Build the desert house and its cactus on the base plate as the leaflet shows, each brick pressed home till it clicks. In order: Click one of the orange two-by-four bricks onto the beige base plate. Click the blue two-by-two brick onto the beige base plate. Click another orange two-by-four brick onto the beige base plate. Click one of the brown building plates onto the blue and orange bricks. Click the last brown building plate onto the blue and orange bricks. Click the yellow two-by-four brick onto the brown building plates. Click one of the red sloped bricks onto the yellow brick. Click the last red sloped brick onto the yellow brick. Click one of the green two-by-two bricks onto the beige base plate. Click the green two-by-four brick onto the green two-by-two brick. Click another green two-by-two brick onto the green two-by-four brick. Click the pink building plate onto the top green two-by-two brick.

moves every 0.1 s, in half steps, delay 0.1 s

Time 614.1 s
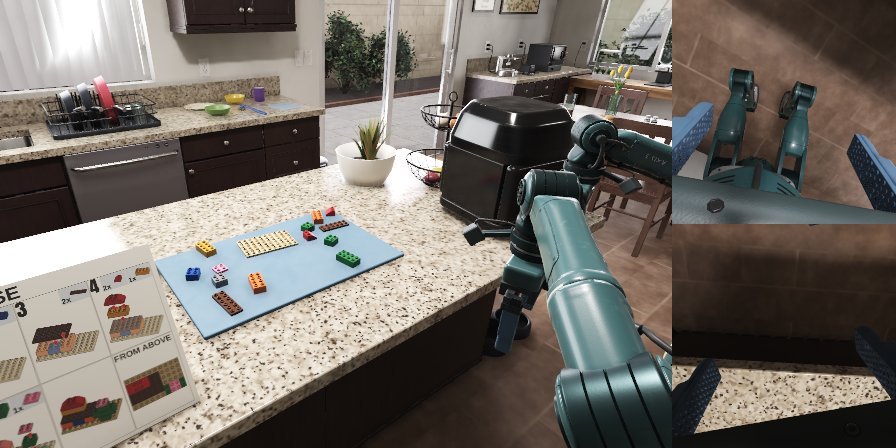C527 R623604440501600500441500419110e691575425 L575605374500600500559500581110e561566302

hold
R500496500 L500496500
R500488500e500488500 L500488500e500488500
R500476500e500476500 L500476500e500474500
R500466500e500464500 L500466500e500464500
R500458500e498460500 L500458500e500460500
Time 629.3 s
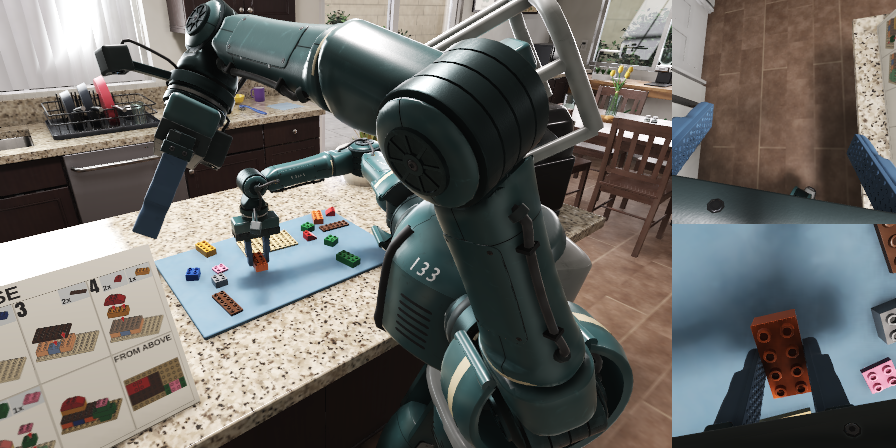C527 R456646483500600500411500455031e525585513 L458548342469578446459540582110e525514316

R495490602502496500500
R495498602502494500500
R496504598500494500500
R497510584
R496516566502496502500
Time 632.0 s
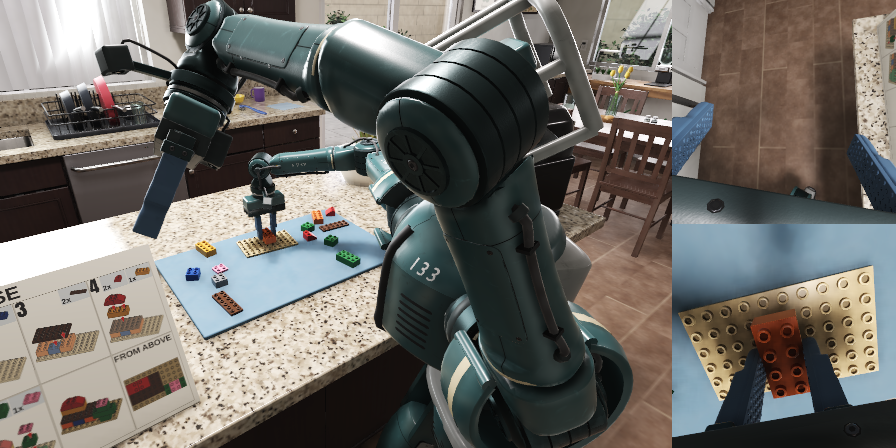C527 R454650522501600500414501448030e528585513 L458548342469578446459540582110e525514316

R500500500
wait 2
R500504500
R500510502
R500512502
R500510500
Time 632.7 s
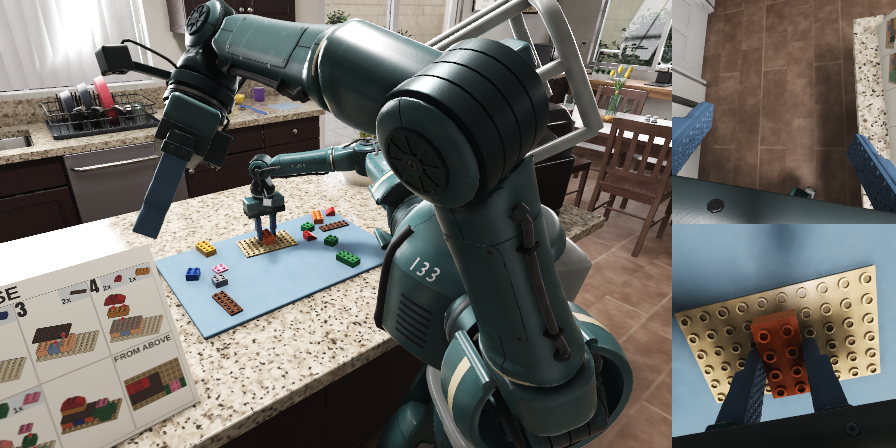C527 R454652522502600500415501448030e527585513 L458548342469578446459540582110e525514316

R500512500
R500518500
R500524500
R500530500
R500528500
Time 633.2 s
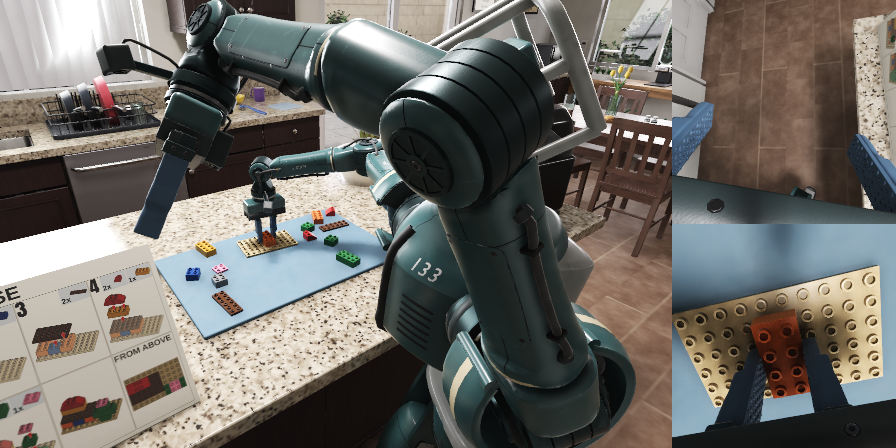C527 R454653522501600500415501448030e527585513 L459548341469578446459540582110e525514316

hold
hold
R500514500
R500504500500500498510
R500502500
hold
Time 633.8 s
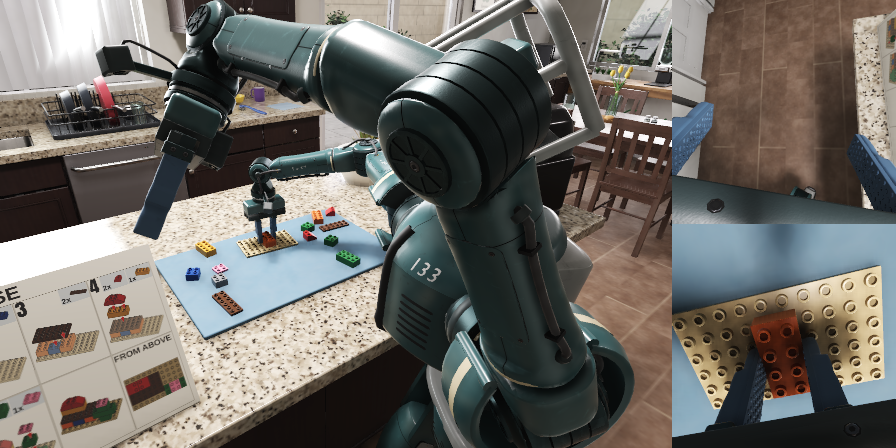C527 R454654522501600501415501448037e527585513 L458548342469578446459540582110e525515316

hold
R502496500
R500482500
R496464496
R482454478500506500500
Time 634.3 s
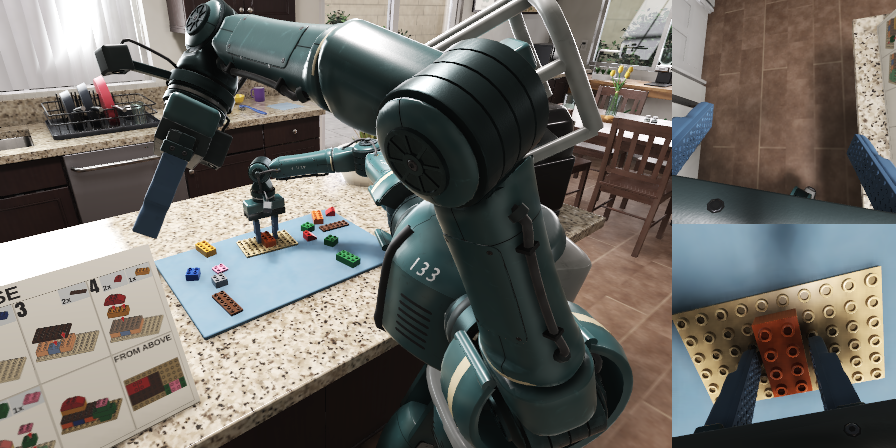C527 R454651522502600500415502448040e527585513 L458548342469578446459540582110e525514316

R463454459500514500500
R445464441500516500500
R434476428500518500507
R432486424500520500500
R432490424500520500500
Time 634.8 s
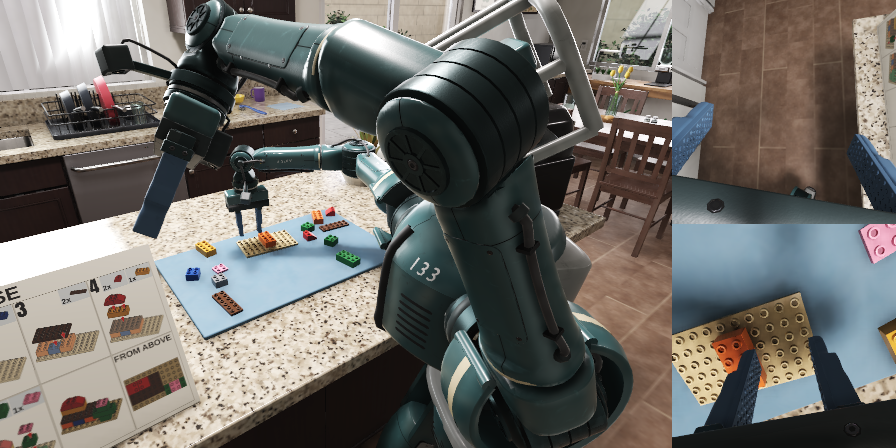C527 R441641508501600500408501460046e514586509 L458548342469578446459540582110e525514316

R430494424500520502500e428500468
R430500424500518502500e427498462
R432506426500518500500e429500456
R436510430500518500500
R445516439500516502500
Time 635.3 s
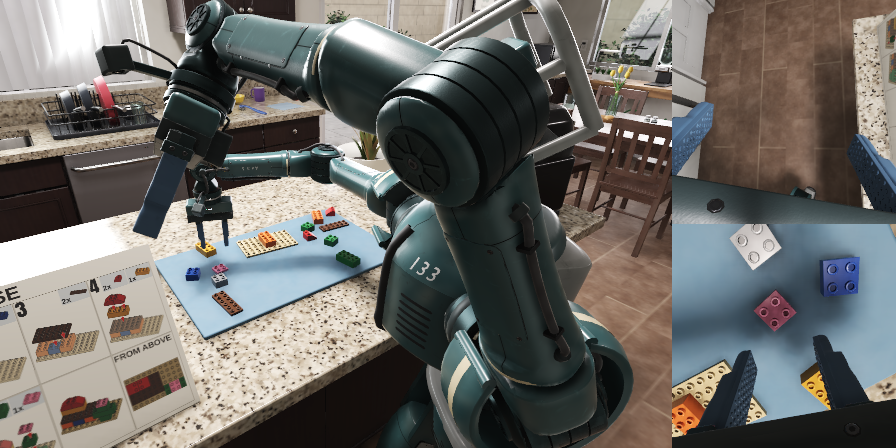C527 R424641489501600500403501476047e498586501 L458548342469578446459540582110e525514316

R456522452500512502500
R472522470500508502500
R487520485500506500500
R494514496
hold
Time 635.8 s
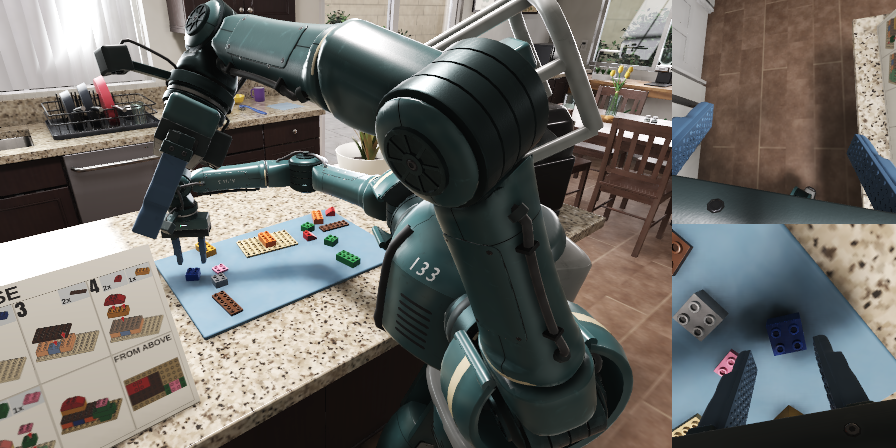C527 R413646478501600500401501487047e487588492 L458548342469578446459540582110e525514316

R500500500500500502500
hold
R500500500
hold
R500502500
R500510500
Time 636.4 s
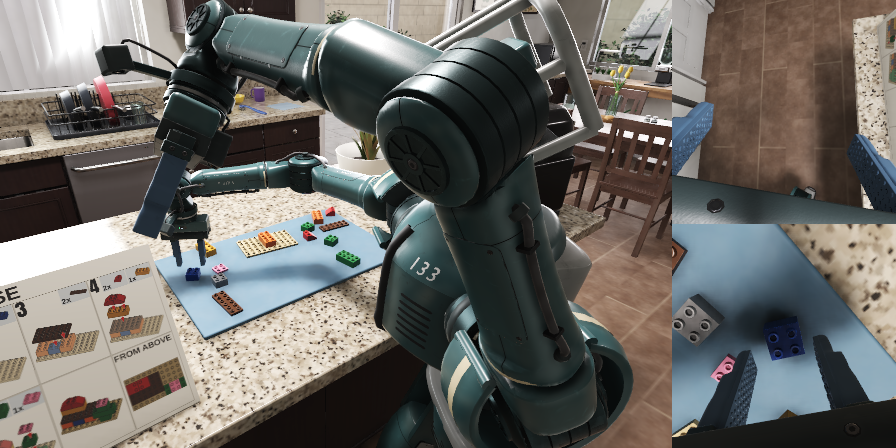C527 R413647477500600500401500488047e487588492 L458548342469578446459540582110e525514316

R500520500500498500500
R498528500
R498530502
R500526502
R500518500
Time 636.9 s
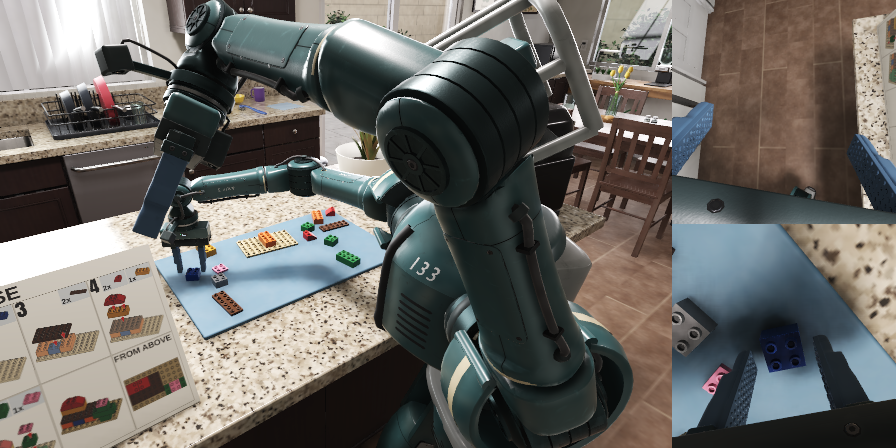C527 R413652477500600500401500487047e487591491 L458548342469578446459540582110e525514316

R500512500
hold
R500502500
R500500498500500500460
R500500498500500500460
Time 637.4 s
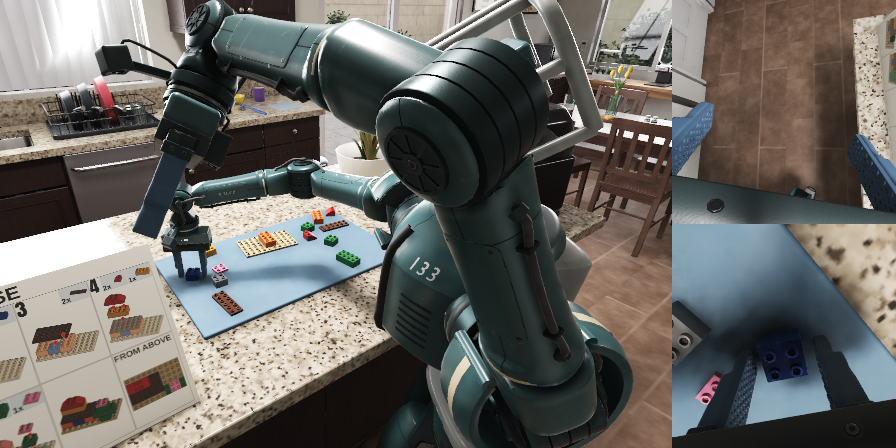C527 R413655477500600500401500487047e487592491 L458548342469578446459540582110e525514316

R500500500500500500460
R500500500500500500463
hold
hold
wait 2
R505484506500506500500
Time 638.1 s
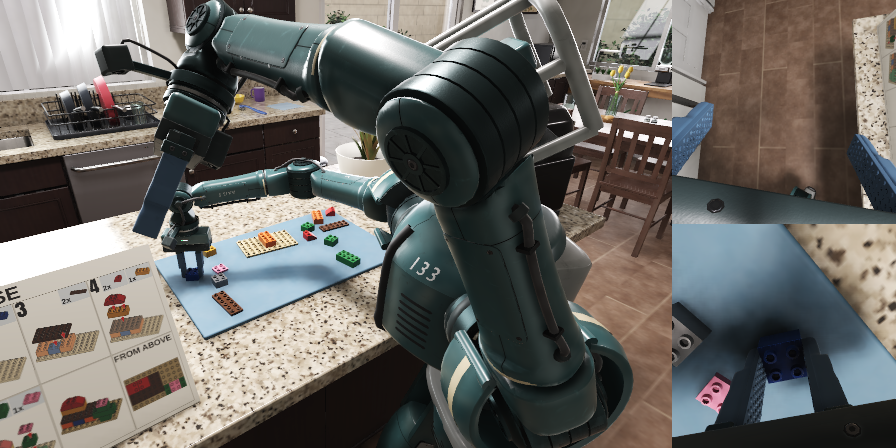C527 R413655477500600500401500487030e487592491 L458548342469578446459540582110e525514316

R515470517500516500500
R529464535500524500500
R542468548500532500500
R549474556500536498500
R553480559498536498500
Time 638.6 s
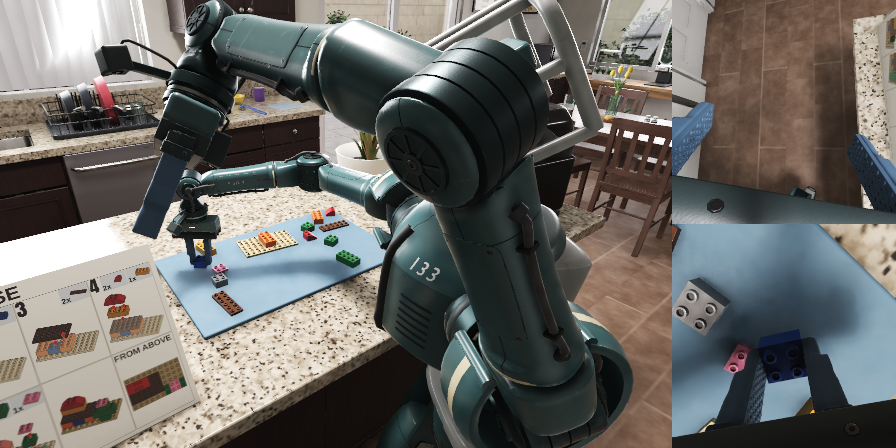C527 R420648486500600501400500508030e496588500 L458548342469578446459540582110e525514316

R553484559498536500500
R553486561500536500500
R555488561500536498500
R555492561500536498500
R553494561500534500500
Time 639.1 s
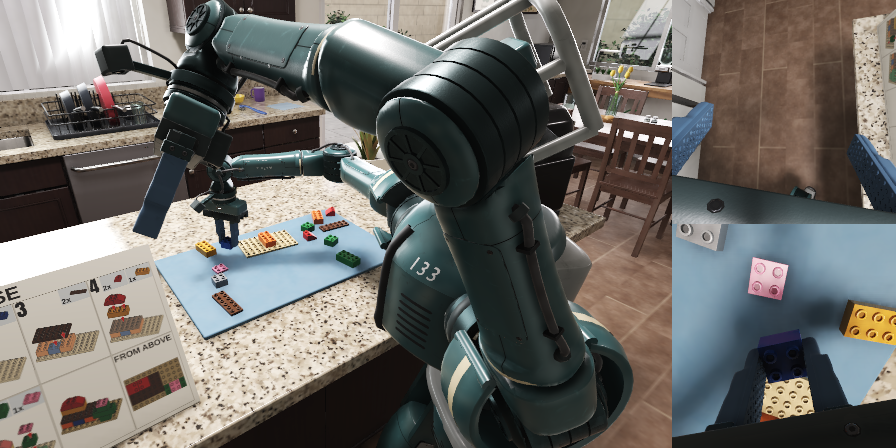C527 R434644501500600500408500539030e509587507 L458548342469578446459540582110e525514316

R553496561500536500500
R553498561500536500500
R553500561500536498500
R555504561500536498500
R553510561500534500500
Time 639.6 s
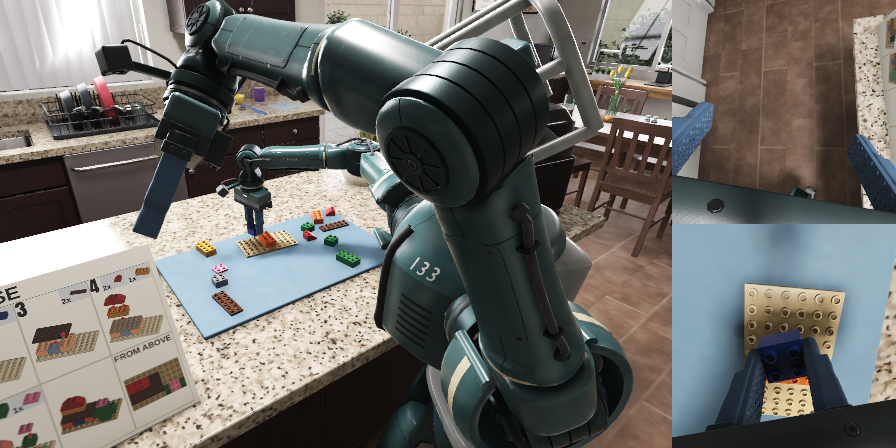C527 R449643518500600500426500568030e524585513 L458548342469578446459540582110e525514316

R546520552500532500500
R537528541500530500500
R520530524502518500500
R507526509
R500516500
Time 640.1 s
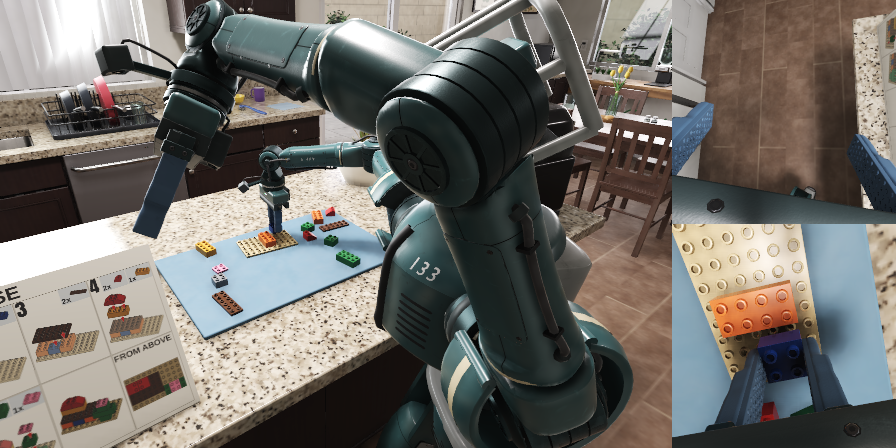C527 R460648530500600500448500585030e533583514 L458548342469578446459540582110e525514316

R498506500
hold
hold
R496504496
R495508494498500500500
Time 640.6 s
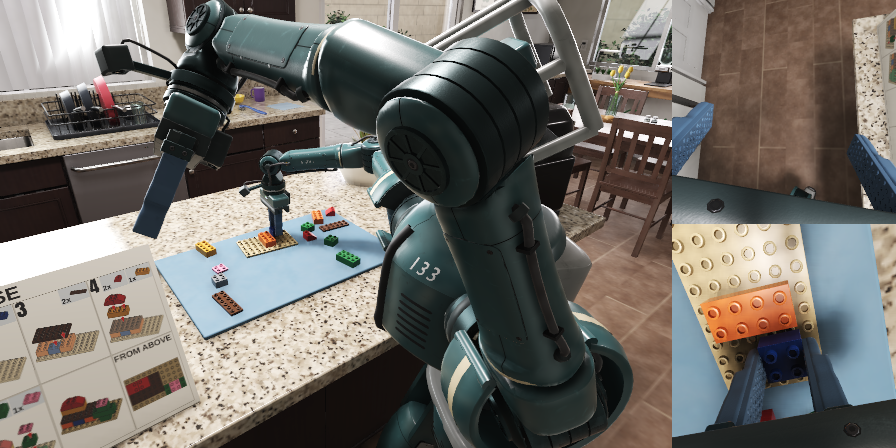C527 R460651530500600501448500585030e533583514 L458548342469578446459540582110e525514316

R494508496
R498506500
R500506500
R500508500
R500512500
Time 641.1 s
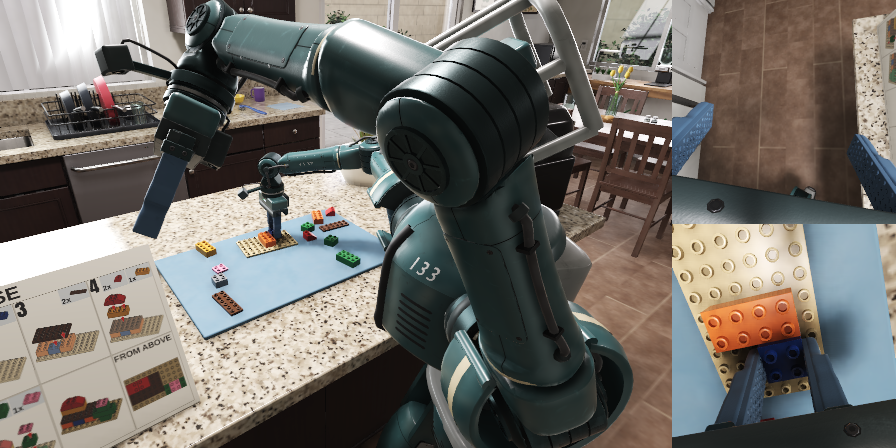C527 R459653529500600500448500585030e531584514 L458548342469578446459540582110e525514316

R500518500
R500518500
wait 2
R500508500
R500504500500500500510
R500502500
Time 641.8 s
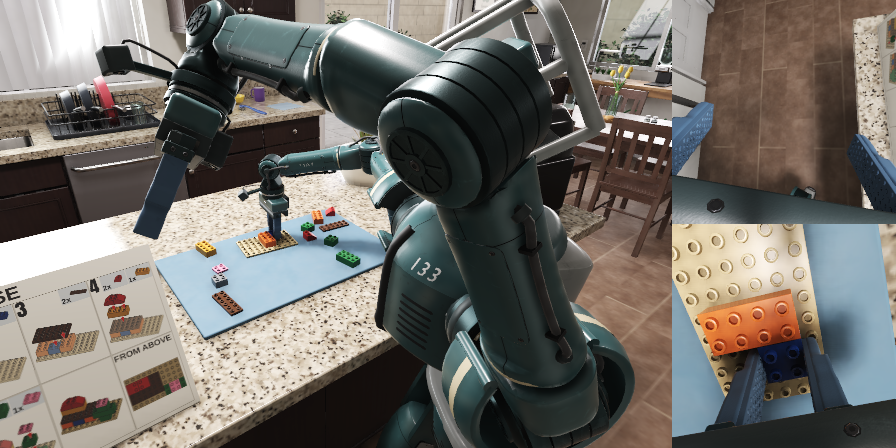C527 R459654529500600500448500585031e531584514 L458548341469578446459540582110e525514316

hold
hold
R500496500
R500482500
R504466504
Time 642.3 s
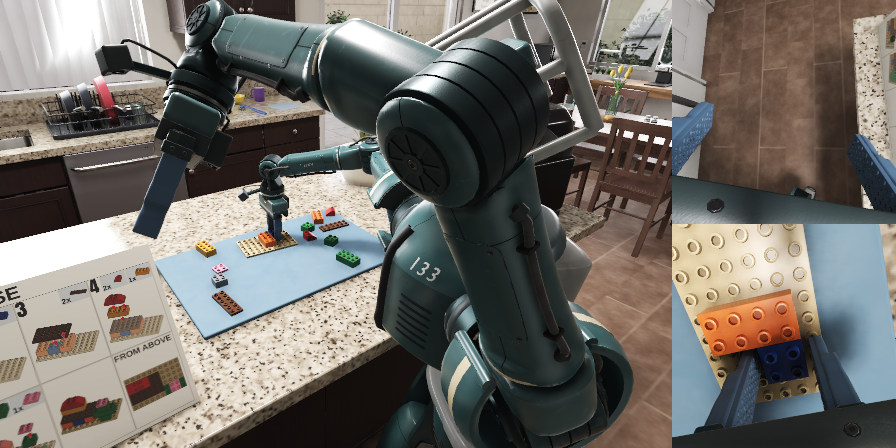C527 R459653529500600500448500585040e532584514 L458548342469578446459540582110e525514316

R517456517500506500500
R533454535500514498500e526500504
R548464554498518500500e534500505
R559476567498518500539e538500503
R564486574500520500500
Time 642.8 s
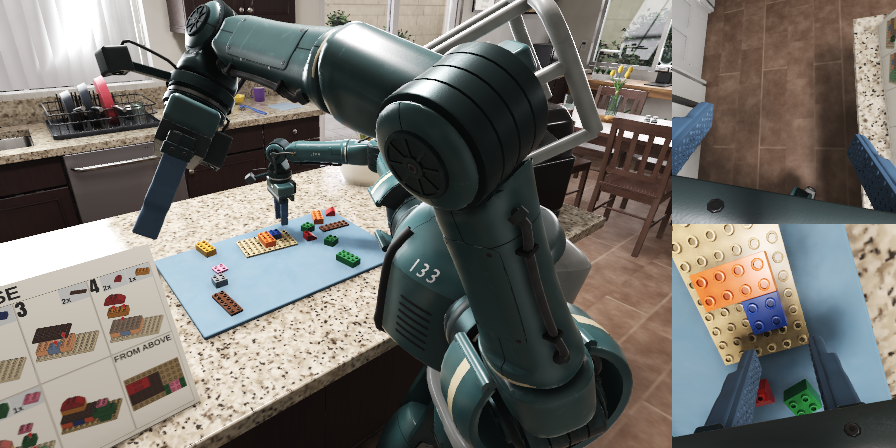C527 R465643537500600500455500589040e538583514 L458548341469578446459540582110e525515316

R564494574500520500500
R562500571500520500500
R559506567502518500500
R549514556502516498500
R539520543500512498500
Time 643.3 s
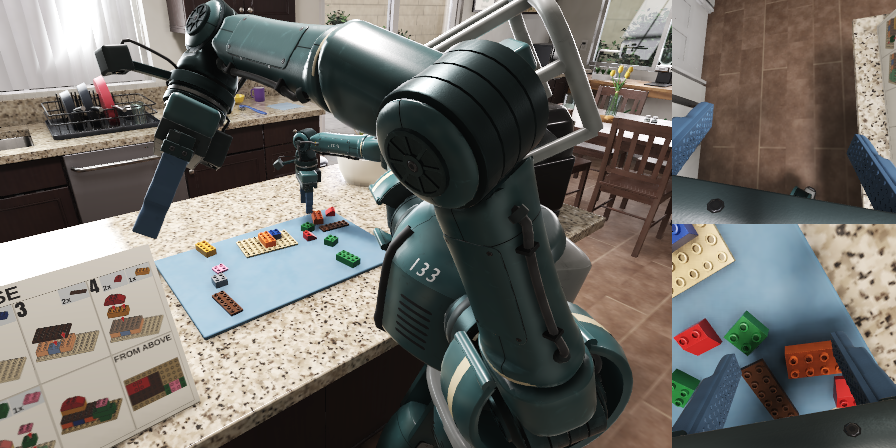C527 R484642558500600500474500597079e546582514 L458548342469578446459540582110e525515316

R524522528500508500500
R513520515502506500500
R505514506
R502506502500502500500
hold
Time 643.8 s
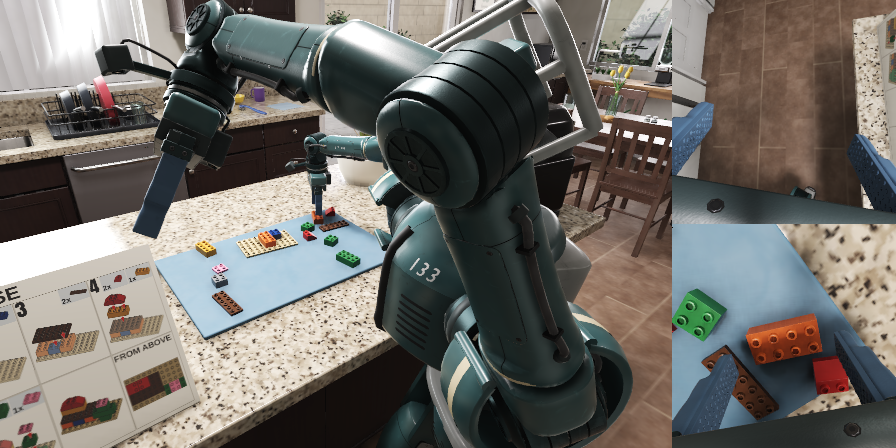C527 R489647564500600500480500598079e545582514 L458548342469578446459540582110e525515316

hold
R500508500500498500500
R502518500
R502526500500498500500
R500530500
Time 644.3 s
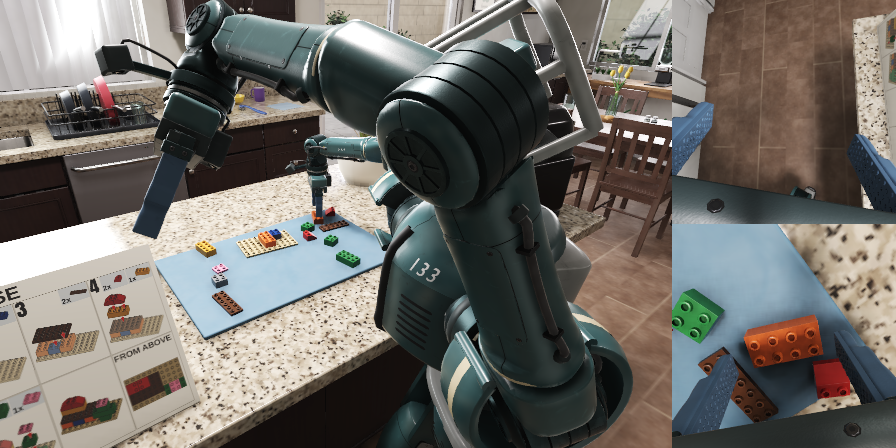C527 R489649564500600500480500598079e545582514 L458548342469578446459540582110e525515316

R500524500
R500518500
R500512500
hold
R500502500
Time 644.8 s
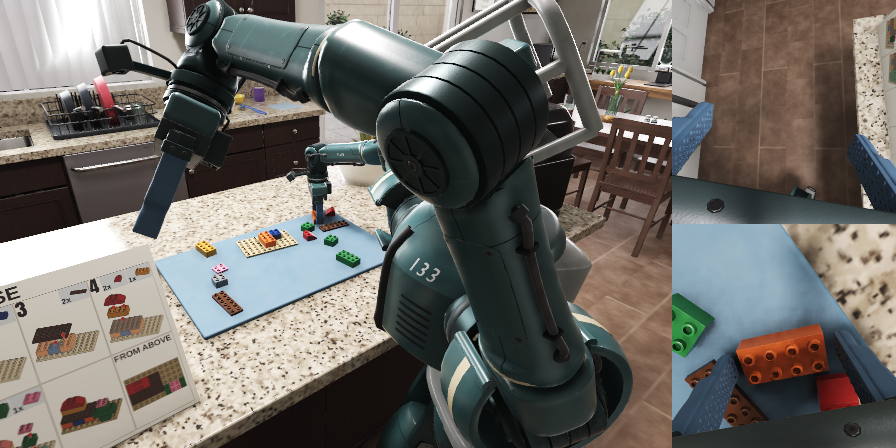C527 R489655564500600500479500598079e544583515 L458548342469578446459540582110e525515316

R500500500500500500460
R500500500500500500460
R500500500500500500460
R500500500500500500460
R500500500500500500490
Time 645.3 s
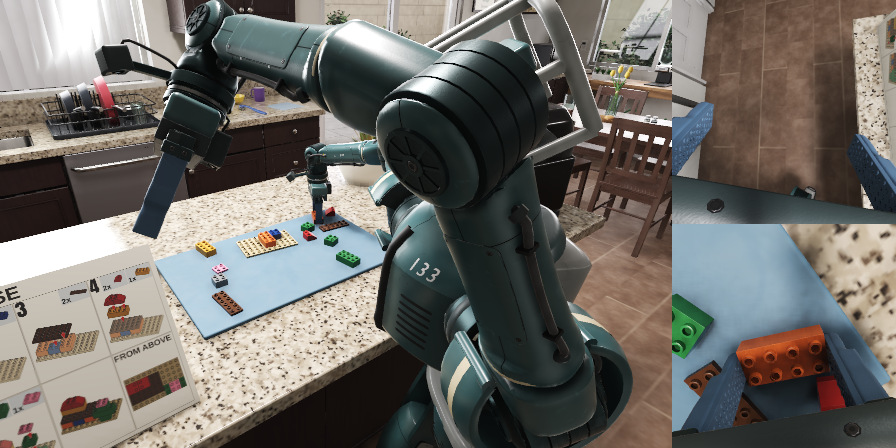C527 R489655564500600500479500598063e544583515 L458548342469578446459540582110e525515316

R500500500500500500490
R500500500500500500490
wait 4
R498484498500498500500
R495466494500494500500e512502499
R488454477500490500500e518504500
R475450460500486500500e516498497
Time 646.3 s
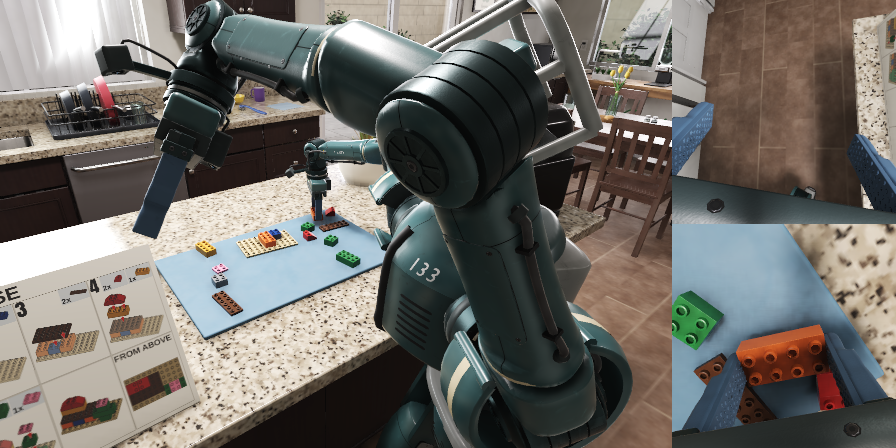C527 R489650562500600500476500597062e545583514 L458548342469578446459540582110e525515316

R465454443500484500500
R458464430500482500500
R452476424500480500500
R451488420498480500500
R452504424498482500500
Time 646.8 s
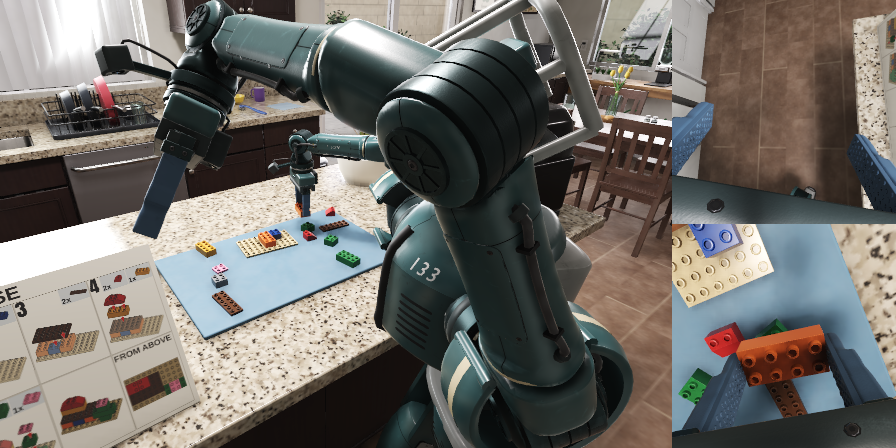C527 R477640545500600501460499592062e547582514 L458548342469578446459540582110e525514316

R456520432500484498500
R468536451500486500500
R482544470498488500500
R493538489
R498528498
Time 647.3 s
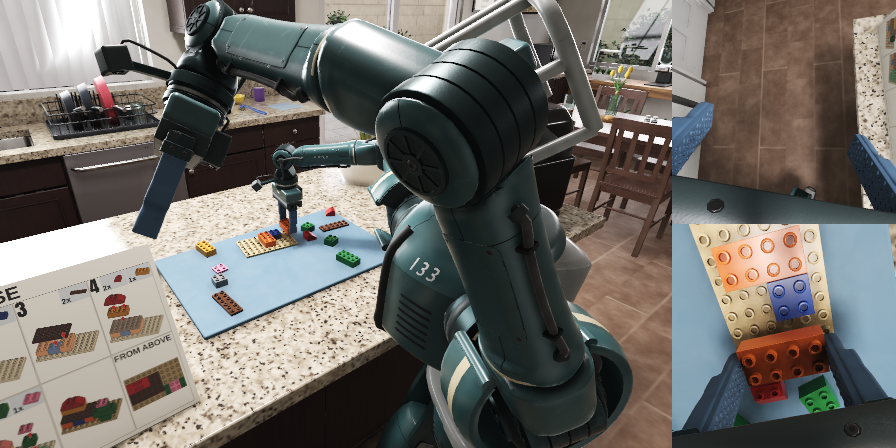C527 R469648531501600500448500585062e542582515 L458548342469578446459540582110e525514316

R500516500
hold
hold
hold
R496502498502500502500
R494504496
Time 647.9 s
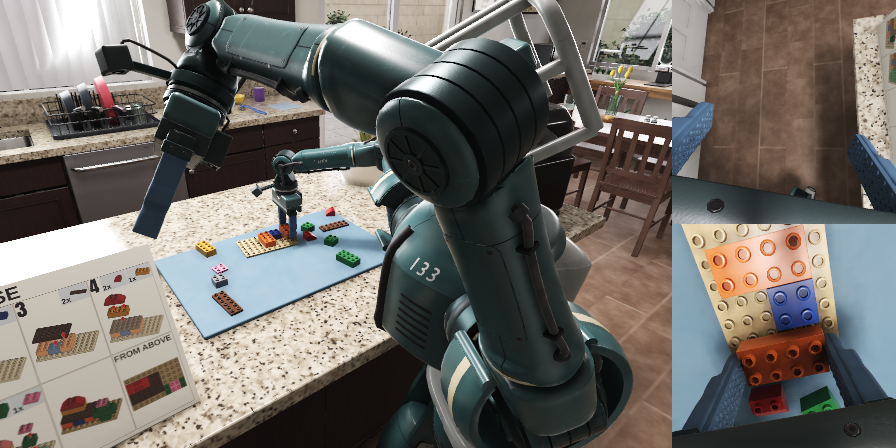C527 R469651531500600500448500585062e541582515 L458548342469578446459540582110e525514316

R496506498
R498506500
R498506500
R500508500
R500512500
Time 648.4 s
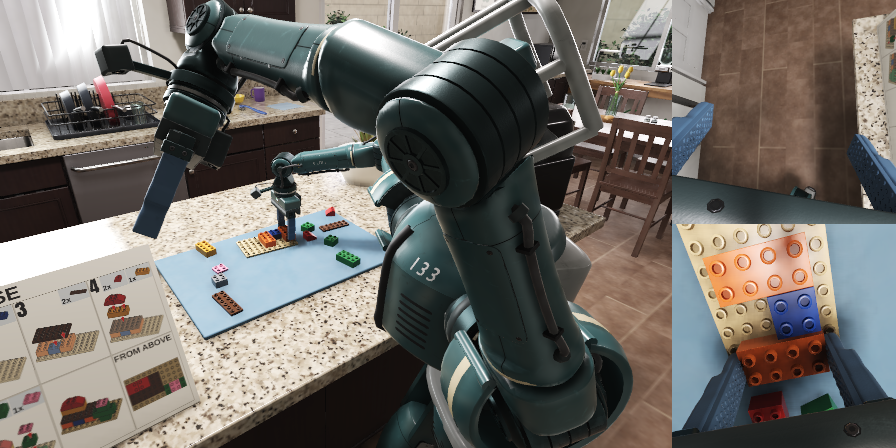C527 R468652530500600500448500585062e540582515 L458548341469578446459540582110e525514316

R500518500
R500526500
R500532500
R500534500
hold
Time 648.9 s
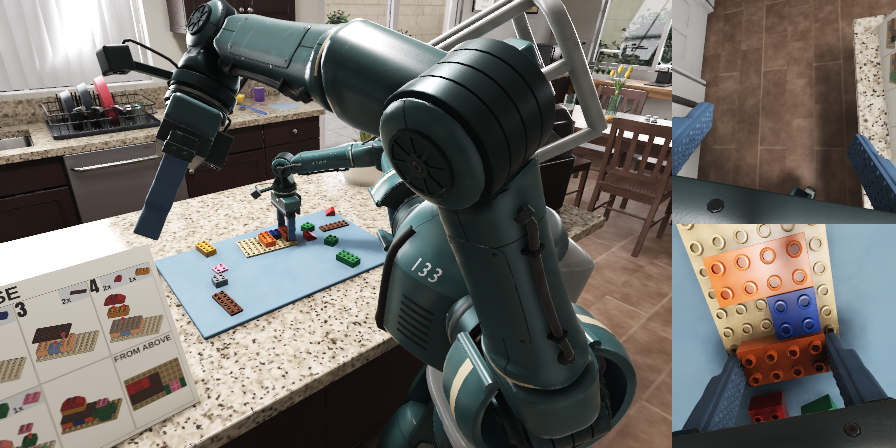C527 R468653530500600500448500585062e540582515 L459548341469578446459540582110e525514316

hold
hold
R500514500
R500504500500500500510
R500502500
hold
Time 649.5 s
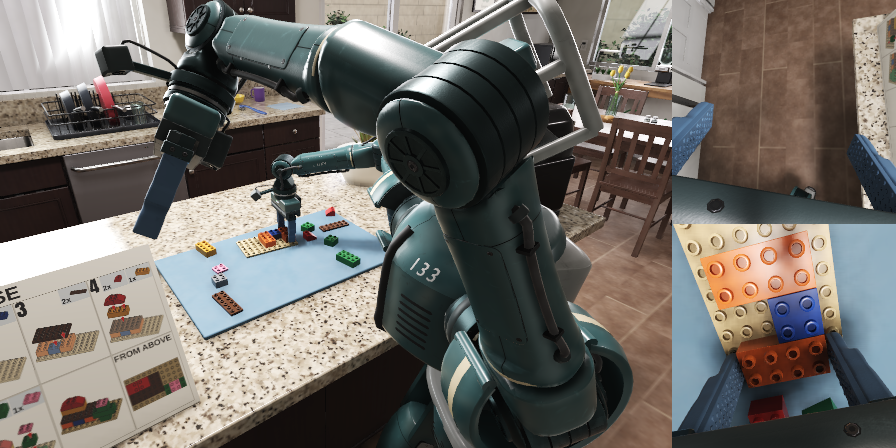C527 R468654530500600500448500585071e540582515 L458548342469578446459540582110e525515316

hold
R500496500
R500484500
R502470502e508506503
R517460511
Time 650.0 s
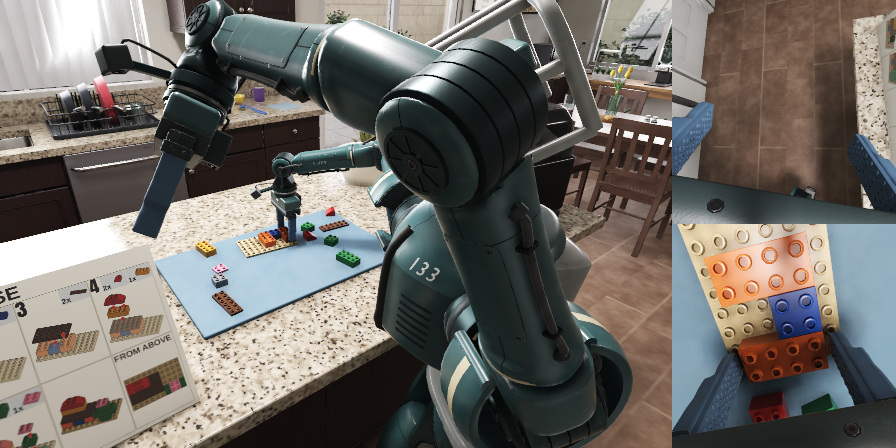C527 R468651530500600500448499585072e541582515 L458548342469578446459540582110e525515316

R536458521
R557468535
R573482544500500500475
R578494547
R578500547e555496491
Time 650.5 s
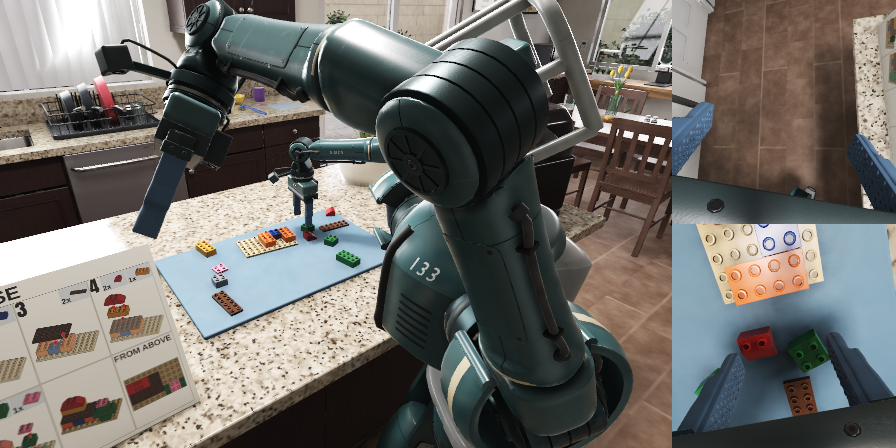C527 R482643539499600501448499586063e552581514 L458548342469578446459540582110e525514316

R574508546e545502492
R569514544e539502491
R557520537
R546524526
R529522516
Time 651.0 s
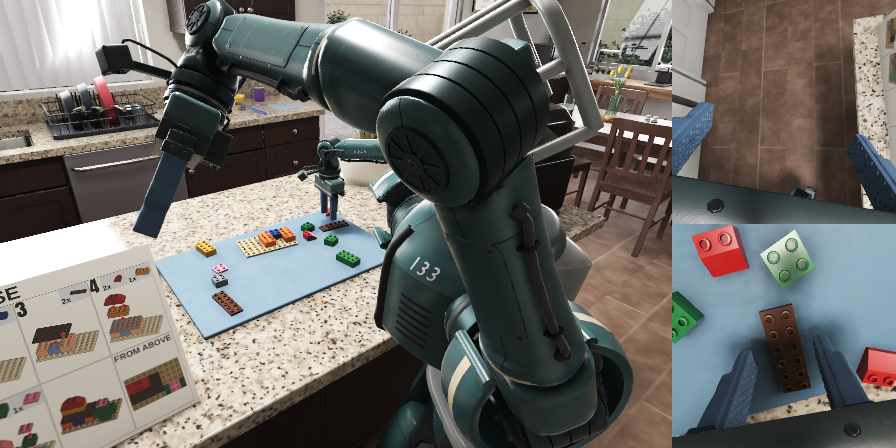C527 R500646550500600500448500585047e564581511 L458548342469578446459540582110e525514316

R513518509
R506512504
hold
hold
hold
R500512498500498500500
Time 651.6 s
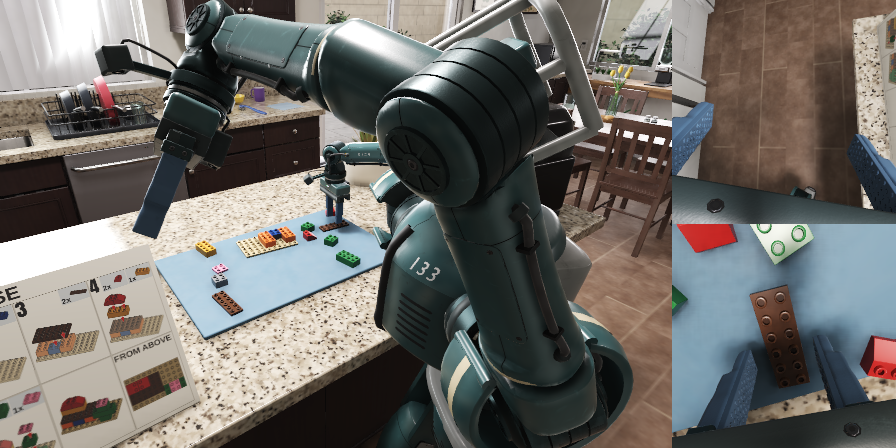C527 R503650552500600500448500585047e566581511 L458548342469578446459540582110e525514316

R502524498
R500526500500498500500
R500524500
R500518500
R500510500
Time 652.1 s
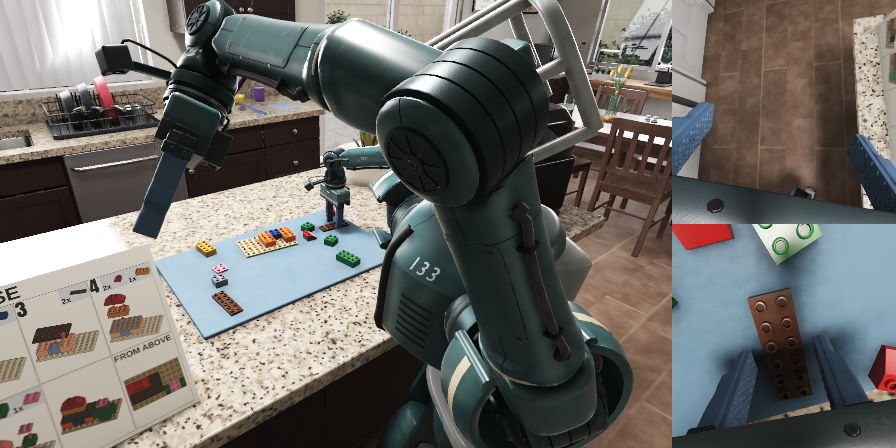C527 R504655552500600500447500585047e565581511 L458548342469578446459540582110e525514316

hold
hold
R500500500500500500460
R500500500500500500460
R500500500500500500460
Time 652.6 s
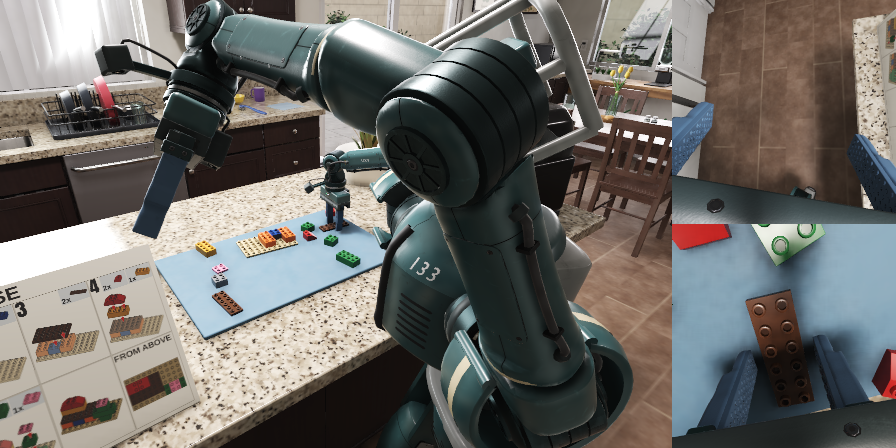C527 R504656552500600500447500585040e565582511 L458548342469578446459540582110e525514316

R500500500500500500464
hold
hold
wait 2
R496482498
R488462495e504500498
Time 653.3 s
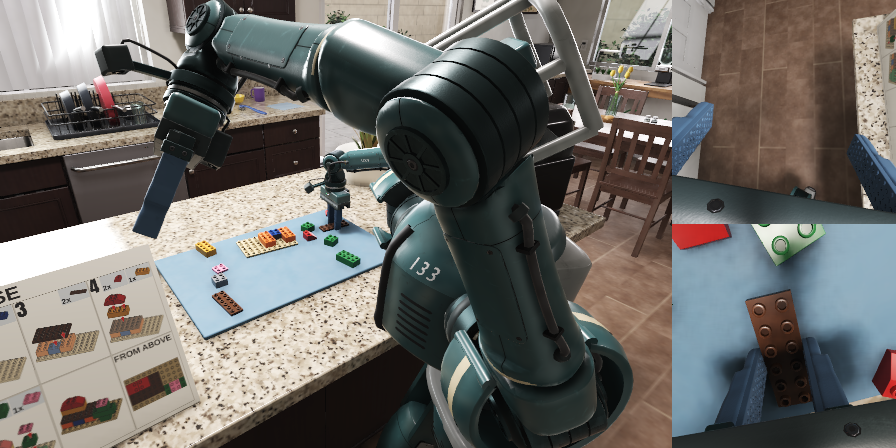C527 R504656552500600500447500585031e565582511 L458548342469578446459540582110e525514316

R471450484
R448446474
R429452464
R415462457
R410474454e435510513
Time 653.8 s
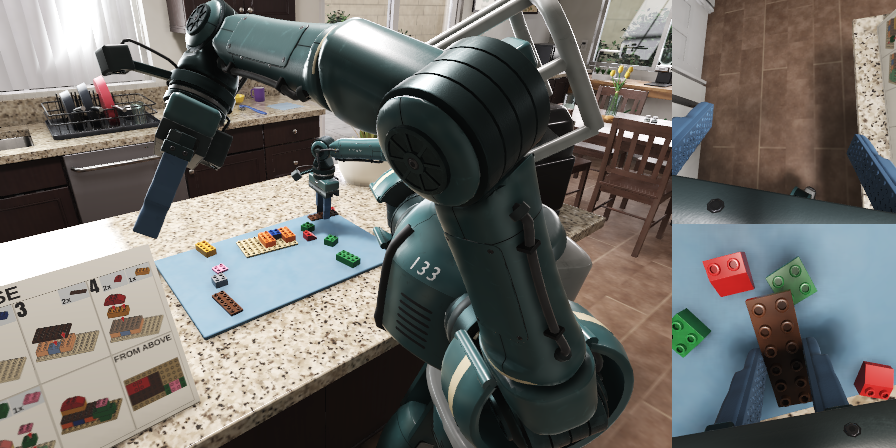C527 R493644546500600500447499585031e560580512 L458548342469578446459540582110e525514316

R408484454
R408494454
R411506456500502500500
R425520464
R444530471500500500500
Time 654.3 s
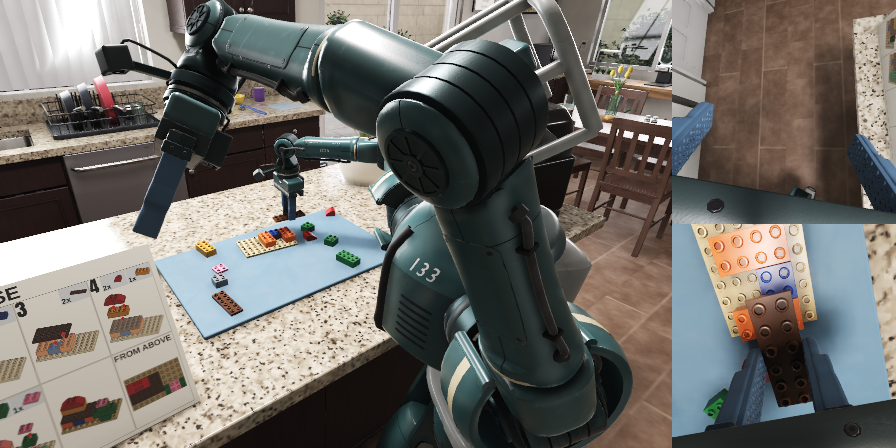C527 R467640533500600500448500585031e540583515 L458548342469578446459540582110e525515316

R467530483
R487526493
R496516498
hold
hold
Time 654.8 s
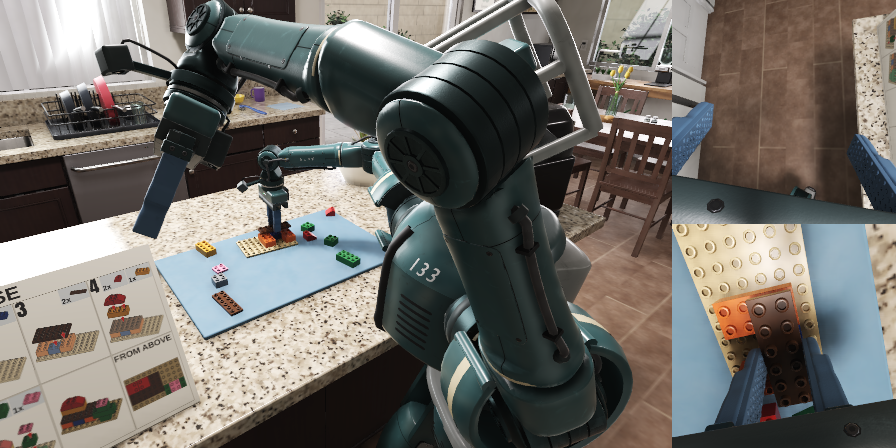C527 R459647529500600500448500585031e533584514 L458548342469578446459540582110e525515316

hold
R500504502
R500506504
R500508502
R500506500500502500500
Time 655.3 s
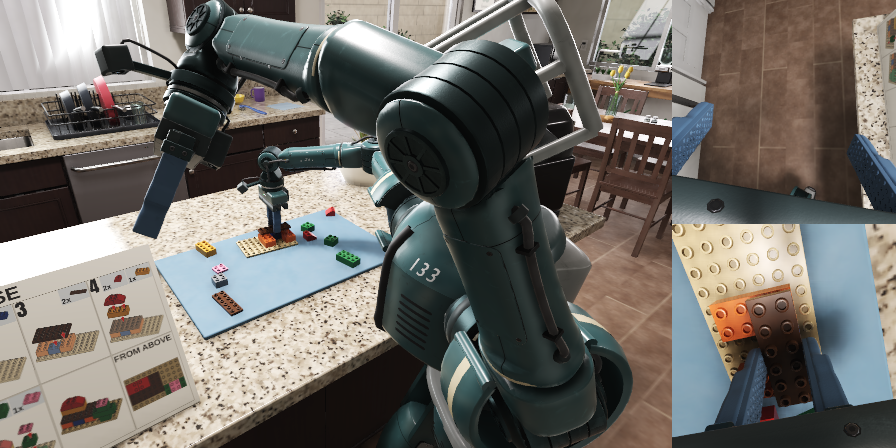C527 R459649530500600500448500585031e532584514 L458548342469578446459540582110e525515316

R500506500
R500508500
R500514500
R500522500
R500530500
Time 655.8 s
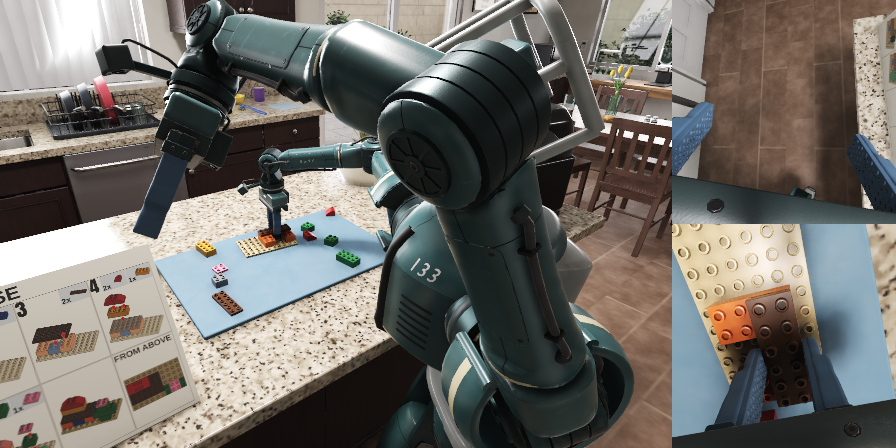C527 R459649530499600500448499586031e532584514 L459548341469578446459540582110e525515316

R500538500
R500538500
hold
hold
R500518500
R500506500498500498510
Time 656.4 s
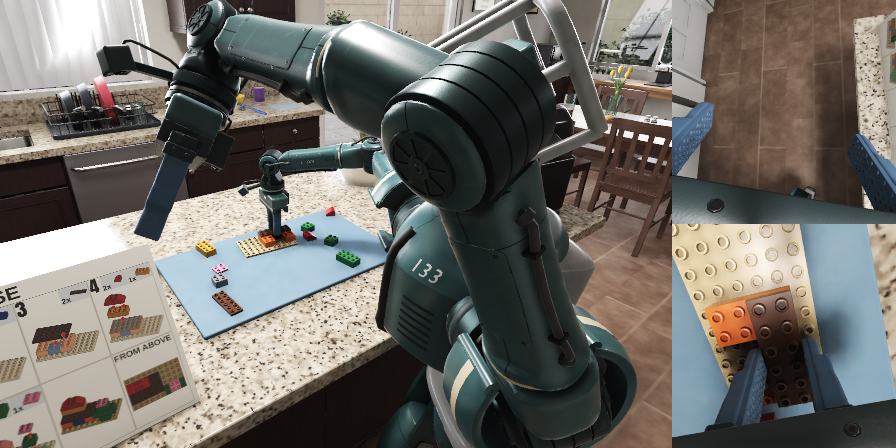C527 R459650530499600501448499586031e532584514 L459548341469578446459540582110e525515316

R500502500
hold
R500502500500500498500
hold
hold
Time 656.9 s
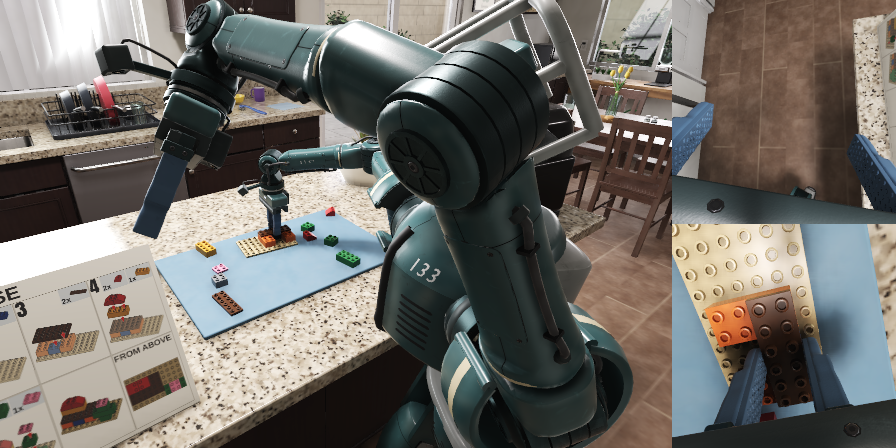C527 R459650530500600500448499586040e532584514 L458548342469578446459540582110e525515316

R500498500
R500484498
R499468492500498500500
R495464467500496500500
R487470439500496500540
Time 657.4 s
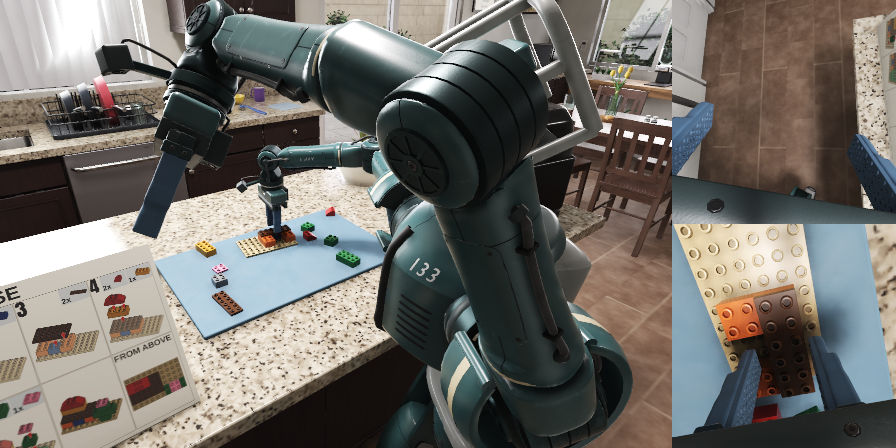C527 R458645526500600500447500585041e533584514 L458548342469578446459540582110e525515316

R483480418500494500540
R480486408500494500540
R478492404500494498540
R478496404498494498540
R478500404498494500534
